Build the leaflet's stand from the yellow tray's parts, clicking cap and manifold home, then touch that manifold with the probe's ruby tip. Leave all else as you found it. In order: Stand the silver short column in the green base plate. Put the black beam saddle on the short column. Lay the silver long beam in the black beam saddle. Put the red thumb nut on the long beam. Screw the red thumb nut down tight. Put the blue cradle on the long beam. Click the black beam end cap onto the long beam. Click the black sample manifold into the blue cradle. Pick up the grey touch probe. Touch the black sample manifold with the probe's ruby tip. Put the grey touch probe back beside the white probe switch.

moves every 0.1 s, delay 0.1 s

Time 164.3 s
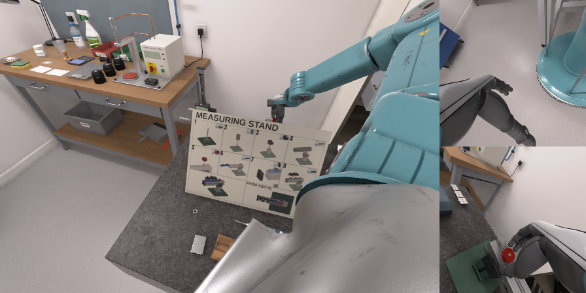C545 R555618409501600500492500600039t515519624i521573625m504573625e583521338 L450724169535588468566453441096t515512623i521394624m504394625e456602147 E452545

R498499502500465500500e463487518
R496500501500464500500
R498501499499462501500
R500501499499460501500
R500500499499461500500t500503500i500499500m500498500
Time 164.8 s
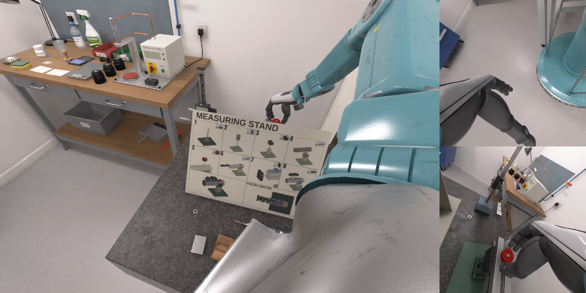C545 R555618410501600501431500573039t515520624i521573625m504573625e569518345 L450724169535588468566453441096t515512623i521394624m504394625e456602147 E452545

R500500499499467500500t500506500i500496500m500495500e494527509
R500500499499475501500
R500500499499486501500t500505500m500495500
R500500500500495500500t500499500i500497501m500496500
Rt500499500i500497501
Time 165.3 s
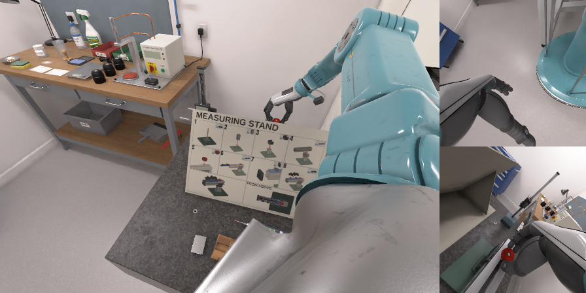C545 R555617409501600500404501528029t515525624i521570625m504568625e567530349 L450724169535588468566453441096t515512623i521394624m504394625e456602147 E452545

Rt500501500i500501500m500499500
R500500500500501500500t501508499i500497499m500498500
R500500500500509500500t501515497i499493498m500496499
R499499500500519501500t501518495i499490497m500495498
R498499500501530501500t501516496i499491498
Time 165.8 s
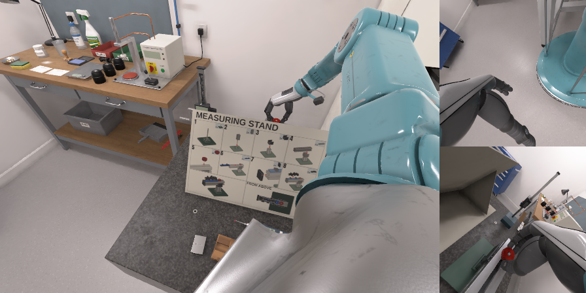C545 R555617409501600500404501529026t515526624i521568625m504565625e567528349 L450724169535588468566453441096t515512623i521394624m504394625e456602147 E452545

R499499501501538500500t502515496e503470491
R499499501500542500500t502514496i500493498m500497499
R500499502500543500500t503512497i500494498
R500499501501541500500t503511498i500496499m500498500
R500499500500538500500m500499500e534506482
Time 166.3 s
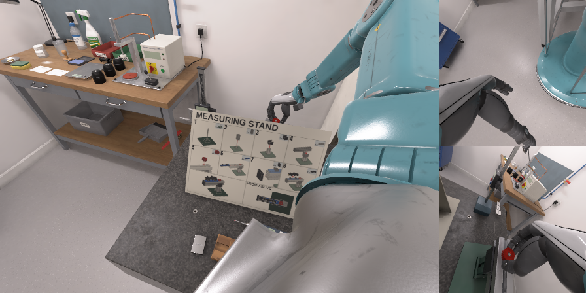C545 R555618409500600500445500584023t514526624i522566625m504563625e571516344 L450724169535588469566453441096t515512623i521394624m504394625e456602147 E452545

R499499500500537500500t502511498e532516485
R499500501500540500500t501509498i499496499
R499499501501542500500t501506498i499497499m501499499
R499499502501543499500t501505499i499498500m501500500
R499499502501543499500t502504499
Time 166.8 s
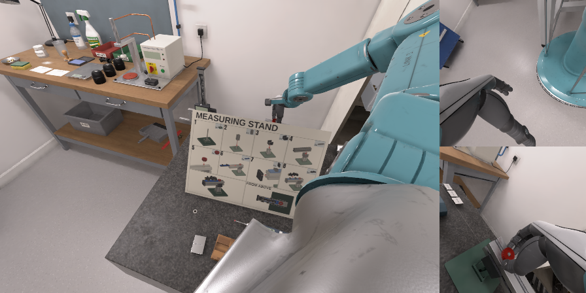C545 R555618409500600500514500599024t514527624i521568625m504564625e584523338 L450724169535588468566453441096t515512623i521394624m504394625e456602147 E452545

R499499502501543500500t503507499
R500499502501539500500t502504500i500499500
R501500501500532500500t500501500i500500499
Rt500499500i500501500m500500499
R501500500500496499500t500499500i500502500m500501500
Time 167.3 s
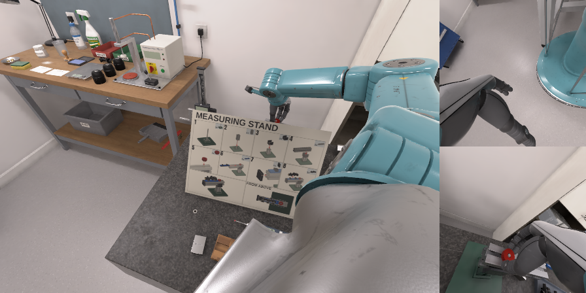C545 R555617409501600500575499566026t514525625i521567625m505565626e583548340 L450724169535588468566453441096t515512623i521394624m504394625e456602147 E452545

R501500500501477499500t501498499i500503500m500502499
R500501500500465500500t501498500i500504500m500503500
R499500500499459500500t501495499i500505500m500507500
R500500500499457501500t501496500
R501500499499457501500t501498500m500505500
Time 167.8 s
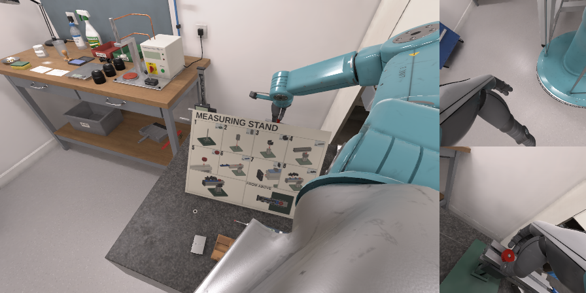C545 R555618410502600501550498586032t514522624i521571625m505568625e583530340 L450724169535588468566453441096t515512623i521394624m504394625e456602147 E452545

R501500499499457501500
R501500500499458500500
R501499501500459500500
R499499502501459501500e465489517
R497499501500458501500
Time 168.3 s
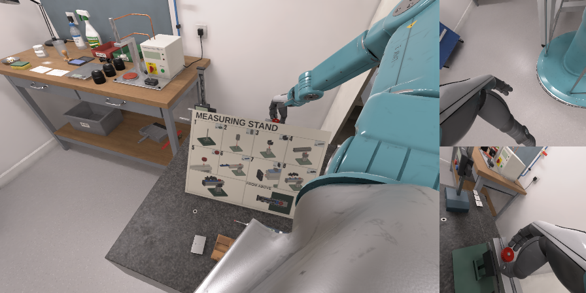C545 R555618409502600500475500597039t515519624i521574625m504574625e576516341 L450724170535588468566453441096t515512623i521394624m504394625e456602147 E452545

R498500499499457501500
R499501499499457501500
R500501498499461500500t500506500i500495500m500496500
R500500499499469500500
R500500499499483500500t500506500i500495500m500496500
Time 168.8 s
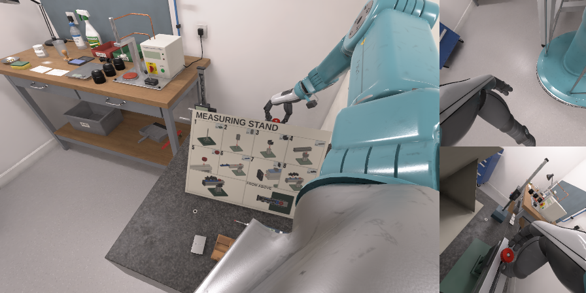C545 R555617410501600501411500545038t515520624i521573625m504573625e568524347 L450724169535588468566453441096t515512623i521394624m504394625e456602147 E452545

R500500499500503500500t500505500i500495500m500496500
R499499500500522501500t500501500i500499500m499500500
R499499501500535501500t501507498i500496499m500499499
R500500500500541500500t502513496i500494498m500498499
R500500500501543500500t503517496i500491498m500496499
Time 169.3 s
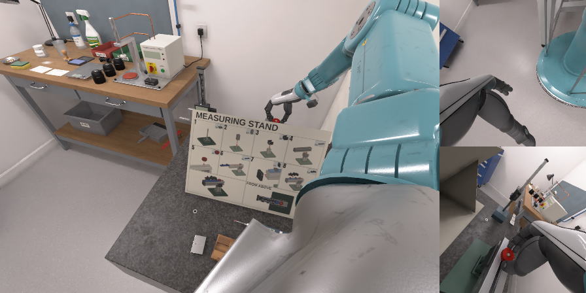C545 R555617410500600500414500551028t514525625i521567625m504569625e569522346 L450724169535588468566453441096t515512623i521394624m504394625e456602147 E452545

R500499500501543500500t503515496
R500499500500542500500t503515497i499491498m500497500
R499500500500542500500
R498499500500542500500t503515496e526520489
R498499500500543500500t503514497
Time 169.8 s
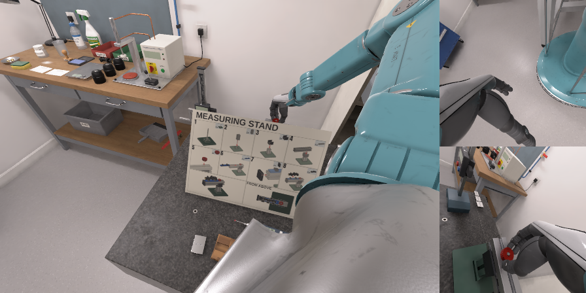C545 R556618409501600501481500598024t514527624i521566625m504564624e581519339 L450724169535588469566453441096t515512623i521394624m504394625e457602147 E452545

R499500501501543500500t504512497i500493498m500501500
R498499502501543500500t504510498i500494498
R499499502501543500500t504509498i500495499
R499499502501541500500t502506499i500497499
R500499502501534500500t501501500i500499500m500499500
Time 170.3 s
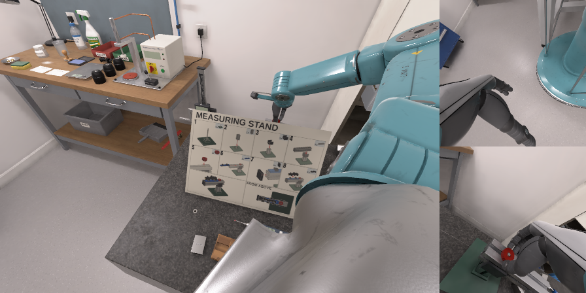C545 R555618409501600500555499584025t513526624i521567625m504565624e584535340 L450724170535588469566453441096t515512623i521394624m504394625e456602147 E452545

R500499501500524500500t501500500i500501500m500501500
R500500501500512500500t501499500i500502500
Rt500499500i500503500m500502500
Rt500498500i500503500m500503500
Rt501495499i500505500m500506500
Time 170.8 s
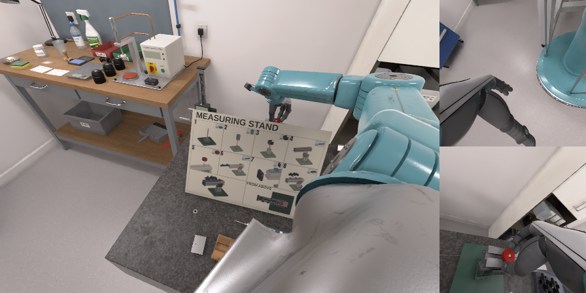C545 R555617409501600500581499559028t513524625i521568625m504566624e582552340 L450724169535588468566453441096t515512623i521394624m504394625e456602147 E452545

R500500500t502495499
Rt502497500i500503500m500504501
R501500499m500502501
hold
Rm500501500
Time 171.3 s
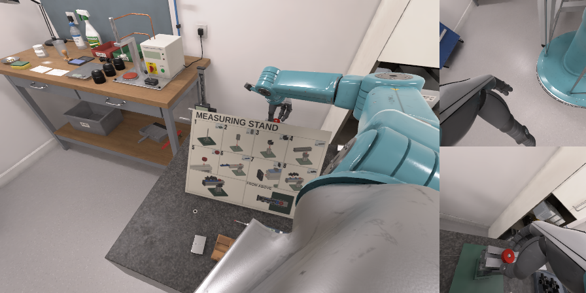C545 R555617409501600501581499559039t514519624i521573625m504573625e582552341 L450724169535588468566453441096t515512623i521394624m504394625e456602147 E452545

hold
hold
R501500500500491500500
R501500501500481499500
R499500500500471499500
R499500499499464500500t501500500
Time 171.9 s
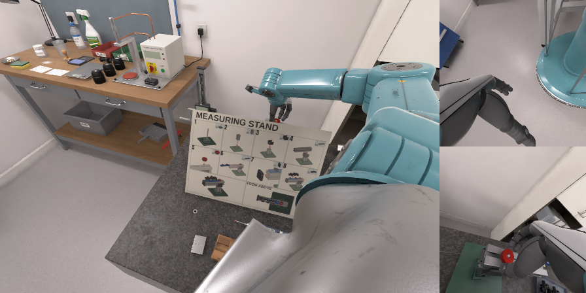C545 R556617409502600501572498569039t514519624i521573625m504574625e584546340 L450724169535588468566453441096t515512623i521394624m504394625e456602147 E452545

R499499499499460501500
R500499499499460501500
R501500500499460500500
R501500500499459500500
R500499500500459501500
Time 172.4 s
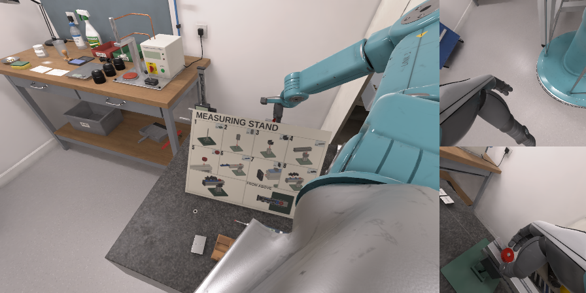C545 R555617409502600501518499598039t515519624i521573625m504574625e583522339 L450724169535588468566453441096t515512623i521394624m504394625e456602147 E452545

R500499501500460501500
R499499501500460501500e469491516
R497500501500460501500
R498501499499460501500
R499501499499461500500t500503500i500498500m500497500
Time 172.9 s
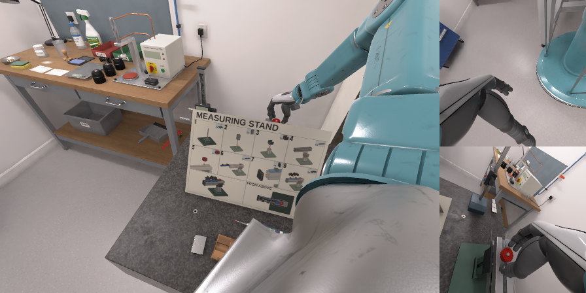C545 R556617410501600502440499580039t515519624i521573625m504574625e572517343 L450724169535588468566453441096t515512623i521394624m504394625e457602147 E452545

R500500499499467500500t500505500i500496500m500495500
R500500499499477500500t500505500i500496500
R500500499499496501500t500505500i500496500m500495500
R500500500500514501500t500504500i500496500m500496500
R499499500501528500500i500499500m500499500
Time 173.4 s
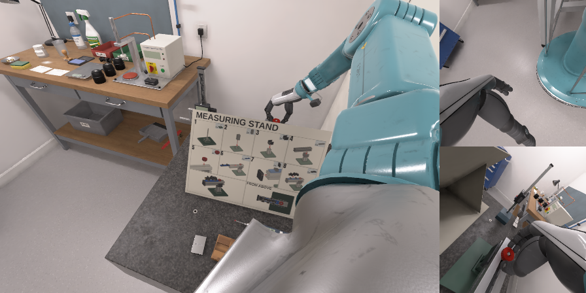C545 R556617409501600500410501544030t515524624i521569625m504569625e570525347 L450724169535588468566453441096t515512623i521394624m504394625e456602147 E452545

R499499500501537500500t500507498i500496499m500499499
R500500500500540500500t502513497i499493498m500497499
R500500500500541500500t502515496i499491498
R501499500500541500500t503515496i499490498m500496499
R500500499500541500500t503515496m500497499
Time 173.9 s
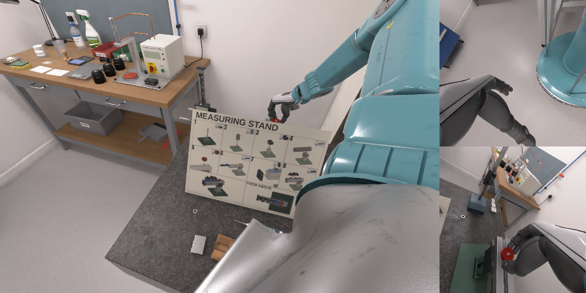C545 R556617410501600501447500585025t514526624i521567625m504565624e574516342 L450724169535588468566453441096t515512623i521394624m504394625e456602147 E452545

R499500500500541500500t503515496
R499499501501540500500i500489497
R499499501501540500500
R499499501501540500500
R499499502501541500500t503513497i499492498m500499500
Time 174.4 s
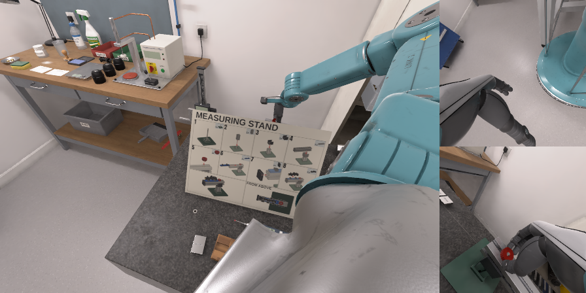C545 R556617409501600501526499596023t513527624i522567625m504563624e584526338 L450724169535588469566453441096t515512623i521394624m504394625e456602147 E452545

R500499502501540500500t503509498i499494498
R500499502500533500500t501503500i500498500m500499500
R500499502500523500500t501500500i500501500m500501500
R500500502500505500500t501499500i500502500
R501500502501487500500t501499500i500502500m500502500
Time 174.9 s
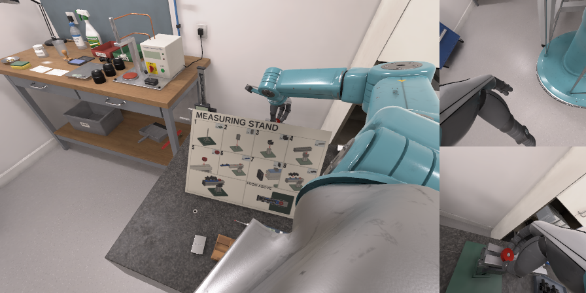C545 R555617409501600500577499563025t512525624i522567625m504564624e583549340 L450724169535588468566453441096t515512623i521394624m504394625e456602147 E452545

R501500501501472499500t501499500i500503500m500502500
R500500500500464500500t501496499i500505500m500507500
R500501499499460500500t501496499m500507500
R500500499499459500500t502496500m500506501
R501500500499459500500t501499500
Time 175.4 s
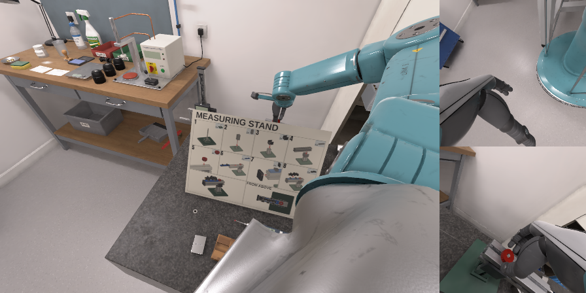C545 R555617409502600501539498592035t514521624i521572625m504570624e584528339 L450724169535588468566453441096t515512623i521394624m504394625e456602147 E452545

R501500500499459501500i500501500m500502501
R501500500499460501500
R501499501500462500500
R499499502501461500500e467489517
R497500501500460501500
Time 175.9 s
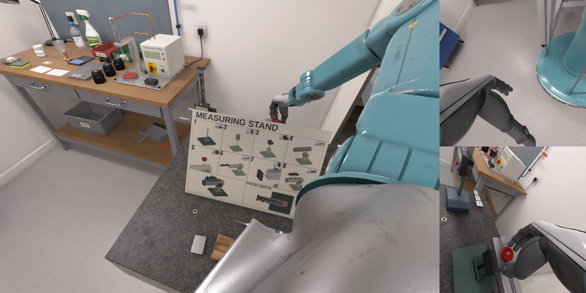C545 R556617409502600501467500595039t515520624i521574625m504573625e577516340 L450724169535588468566453441096t515512623i521394624m504394625e456602147 E452545

R498501499499460501500
R499500498499461501500t500502501i500498500m500497500
R500500498499466500500t500504501i500495500m500495500
R500500499499474500500t500504500m500495500
R500500500499486500500t500506500i500495500m500495500
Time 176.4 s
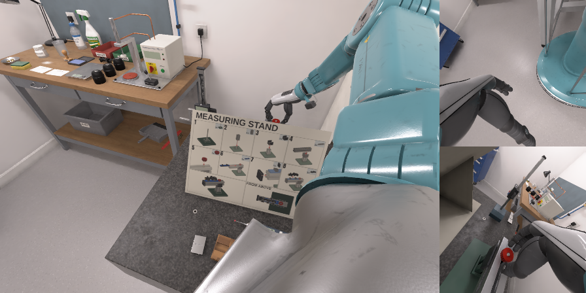C545 R555618409501600501414500551035t515521625i521572625m504571625e569523347 L450724169535588468566453441096t515512623i521394624m504394625e456602147 E452545

Rt500501500i499500500m500499500
Rt501505499i500498499m500499499
Rt501509498i499494499m500498499
Rt501515496i500490498m500496498
R500500500500508501500
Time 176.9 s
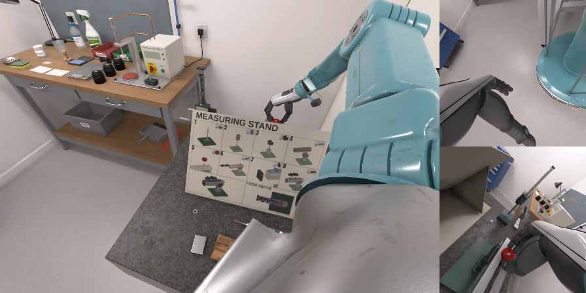C545 R555618409501600500408501539026t515527624i521569625m504567625e569526348 L450724169535588468566453441096t515512623i521394624m504394625e456602147 E452545

R499500500501518500500t501514496i500489497m500496499
R499500500501528500500
R499499501501536500500
R500499501500540500500t503514497i499491498
R501499501500540500500
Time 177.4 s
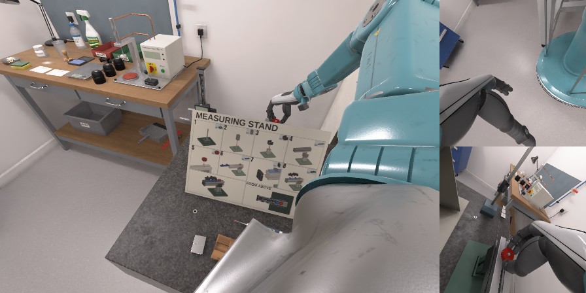C545 R555618409501600501435500576023t513527624i522566625m504564624e571519345 L450724170535588468566453441096t515512623i521394624m504394625e456602147 E452545

R501500500500539500500
R500500500500539500500t503513497i499492498m500499500e532514484
R500500500500539500500t503511497i499493498
R499500501501540500500t503509498i499494498
R500500501501540499500t503507498i499495499m501500500
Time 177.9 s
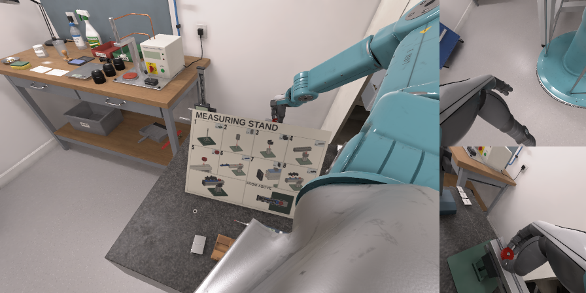C545 R555617409501600500494500600023t514528624i521567625m504564624e583520338 L450724170535588469566453441096t515512623i521394624m504394625e456602147 E452545

R500500502501540499500
R500500502501540500500t503508498
R500500502501540500500
R501500502500535500500t501504500i500498500
R501500501500527500500t501500500i500501500
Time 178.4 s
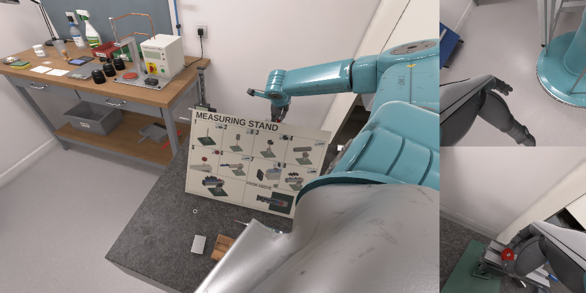C545 R555617409501600501567499574024t514526624i521567625m505565625e584539340 L450724169535588468566453441096t515512623i521394624m504394625e456602147 E452545

R501500501500509499500t500499500i500502500m500501500
R501500501500489499500t501499500i500503500m500502500
R501500501500472499500t501498500i500503500m500503500
R500501500500463500500t501496500i500505500m500506500
R500501499499458500500t500495500m500506501
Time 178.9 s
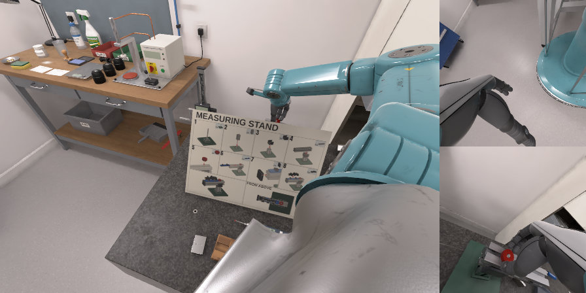C545 R555617410502600501559498581031t515523625i521570625m505567625e584541340 L450724169535588468566453441096t515512623i521394624m504394625e456602147 E452545

R501500499499457500500t500496500
R501500500499457501500t501499500m500503500e495468496
R501500500499457501500
R501500500500457500500
R501499501500457500500
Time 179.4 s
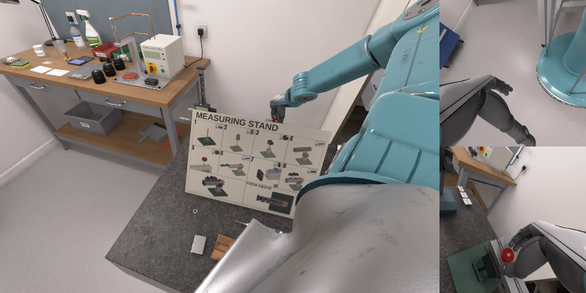C545 R555618409501600500485500599039t515520624i521573625m505573625e582520338 L450724169535588468566453441096t515512623i521394624m504394625e456602147 E452545

R500499501500457500500e466492518
R497500501500456501500
R499501499499457501500
R500501499499458500500t500503500i500498500m500499500
R500500499499464500500t500506500i500495500m500496500
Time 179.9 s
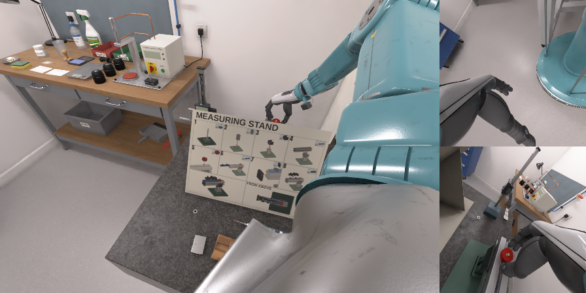C545 R555617410501600502419500559039t515520624i521573625m505574625e570520345 L450724169535588468566453441096t515512623i521394624m504394625e456602147 E452545

R500500499499473500500
R500500499499492500500t500505500i500495500m500496500
R500500499500511501500t500504500i500496500m500496500
R499499500501527501500t500501499i500499499m499500500
R500499500500538500500t501507498i500496499m500499500
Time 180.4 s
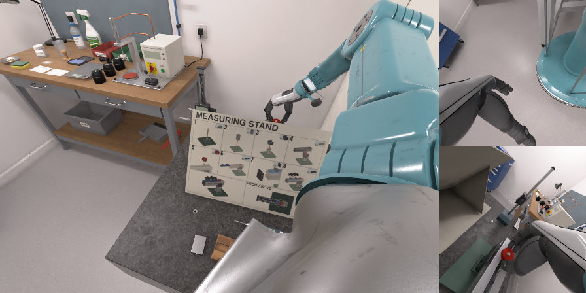C545 R555617409501600501408500539028t515526625i521568626m505569625e570527347 L450724169535588468566453441096t515512623i521394624m504394625e456602147 E452545

R500499500500542500500t502513496i500492498m500498499
R500500500501543500500t503516496i500491498m500497499
R500500500501543500500t503516496i500491498m500497499
R500500500500543500500m500498499
R499500500499543500500i499491498e526516488
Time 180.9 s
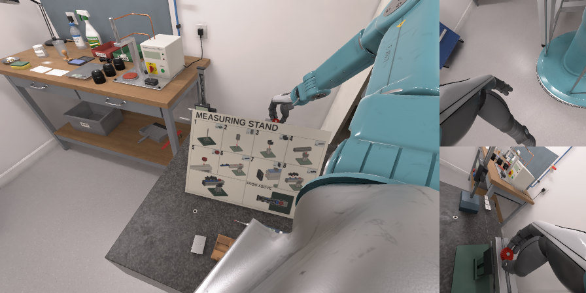C545 R556617410501600502458499591024t514527624i522567625m504566624e576516341 L450724169535588469566453441096t515512623i521394624m504394625e456602147 E452545

R499500500500543500500m500499500
R499500501501543500500t505514496i499490497
R499499502501543500500
R499500503501543500500
R499499503501542500500t504512497i499491498
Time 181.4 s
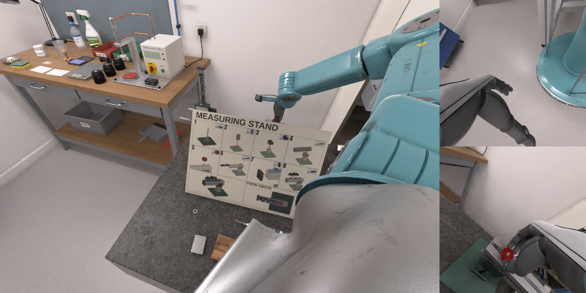C545 R555617409501600500542499591023t513528624i522567625m504565624e584527339 L450724170535588469566453441096t515512623i521394624m504394625e456602147 E452545

R500499502501536500500t502505499i500497499
R501499502501529500500t501500500i500501500m500501500
R501500502501518500500t501499500i500502500
Rt501499500i500503500m500503500
R501500501t501499500i500503500m500503500
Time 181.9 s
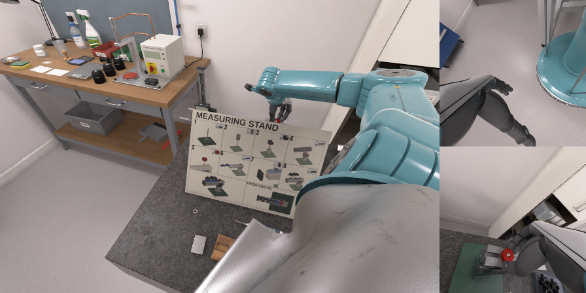C545 R555617409501600501581499559027t512525624i522568625m504566624e582551341 L450724169535588468566453441096t515512623i521394624m504394625e456602147 E452545

Rt501497500i500505500m500505500
Rt502496500m500505501
Rt503495500m500504501
R500500500500497500500t502497500m500503501
R500500500500489499500t501499500
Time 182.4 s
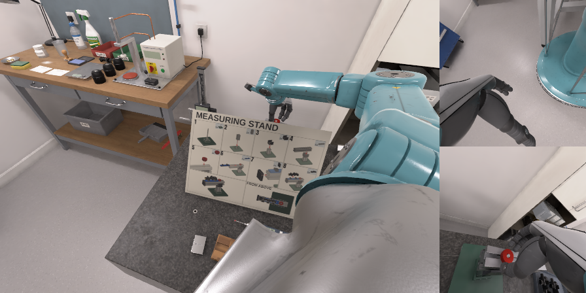C545 R555617409501600501581499559037t514521624i522573625m504572625e582551341 L450724169535588468566453441096t515512623i521394624m504394625e456602147 E452545

R500500500500478499500
R499500500499468500500
R499500500499462500500
R500500499499460501500
R500500499499460501500
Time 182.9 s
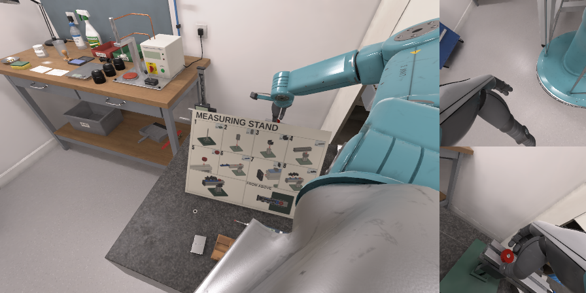C545 R555617410502600501548498588039t515520624i522573625m504573625e584532340 L450724169535588468566453441096t515512623i521394624m504394625e456602147 E452545

R500499500499460500500
R501499500500460500500
R501500500500460501500
R500500501500460501500
R498499502500460500500e469493517
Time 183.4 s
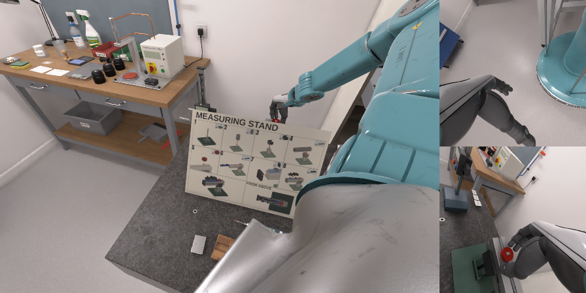C545 R556618409501600501469499595039t515520624i522573625m504573625e580518339 L450724170535588469566453441096t515512623i521394624m504394625e456602147 E452545

R497499501499459500500
R498500499498459501500
R500501498499463501500t500504500i500496500m500496500
R500501498499470500500t500505500m500495500
R500500499499482500500i500496500
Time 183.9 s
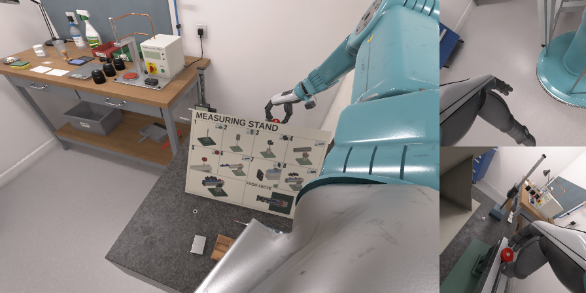C545 R555618410501600501417500556037t515520624i522573625m504573625e570522346 L450724169535588468566453441096t515512623i521394624m504394625e456602147 E452545

R500500500500501500500t500504500i500496500m500495500
R499500500501519501500i500496500m500497500
R499499500501532501500t500503500i500499500
R500499500500538500500i499498500
R501500501500540500500t501509498i499495499m500498499
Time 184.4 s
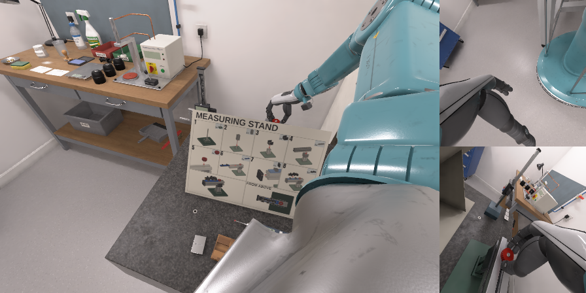C545 R555618410501600501428500569027t515525624i522568625m504566625e571520345 L450724169535588468566453441096t515512623i521394624m504394625e456602147 E452545

R501500500500541500500t502514496i499491497m500496498
R500500499500541500500
R499500499500540500500t503515496i500490497m500496499
R499500500501540500500t503514497
R499499501501540500500
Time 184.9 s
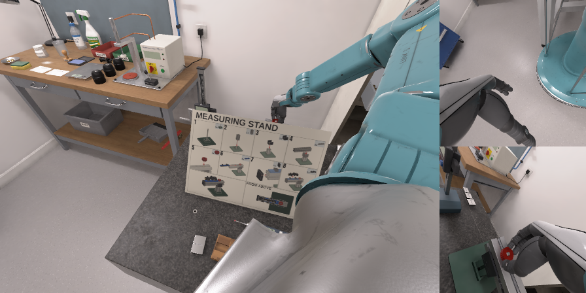C545 R555618409501600500494500600022t513528623i521567625m504563624e582519338 L450724169535588469566453441096t515512623i521394624m504394625e456602147 E452545

R499499501501540500500
R499500501501541500500
R499499502501541500500t505512497i499491498
R499499502501538500500t503507499i499495499m500499500
R500499502501531500500t501501500i500499500m500499500
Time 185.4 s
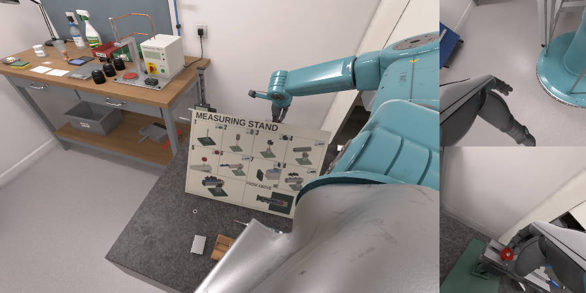C545 R555618409501600500563499578022t512527624i522566625m504563624e584536340 L450724170535588468566453441096t515512623i521394624m504394625e456602147 E452545

R500500502501519500500t500499500i500501500m500501500
R500500502501499500500t501499500i500502500m500502500
R500500502501482500500t501499500i500502500m500502500
R501500502500469499500t501498500i500503500m500503500
R500500501499462499500t502495500i500505500m500507500
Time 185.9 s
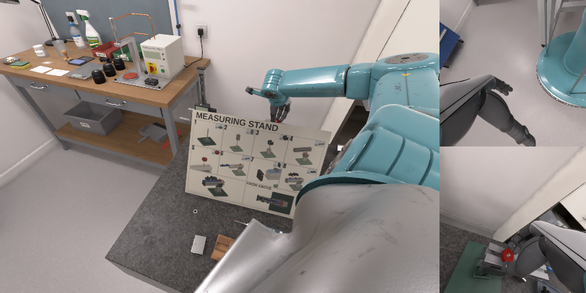C545 R555618409501600501566498575028t512524624i522569625m504565625e584544340 L450724169535588468566453441096t515512623i521394624m504394625e456602147 E452545

R500500500499460500500t503495500m500508500
R501500499499460501500
R501500499499459501500t502499500m500503501
R501499500500459500500e492478499
R501500501500460500500
